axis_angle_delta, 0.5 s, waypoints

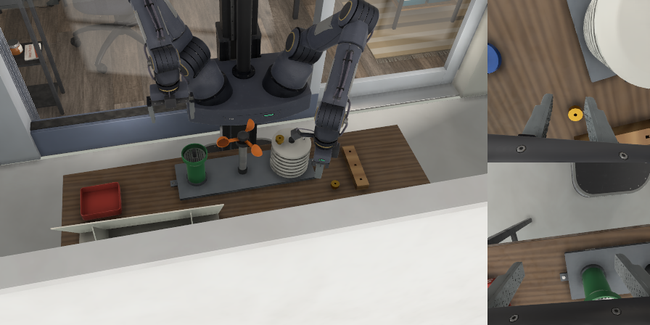R 310 -282 172, 0 0 -100, 0 100 0, 110. L 525 143 92, 0 0 -100, -93 36 0, 38. Base. Camera 1418 -252 1262, -63 11 -77, 16 99 1

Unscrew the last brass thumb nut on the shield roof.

right position: 0.0 0.0 0.0; rotation: -0.40 -0.92 0.00 0.1
left position: -2.0 -4.1 3.2; rotation: 0.00 -0.01 -1.00 64.1
base: 0.0 0.0 0.0
